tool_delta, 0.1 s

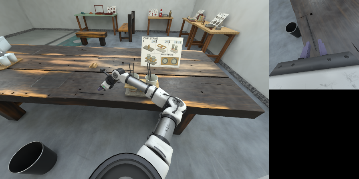R -255 491 540, -71 68 18, 26 1 97, 27. Base. Camera 560, 0 68 73, 100 0 0

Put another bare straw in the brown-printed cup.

R496500508498502500500 B500500500
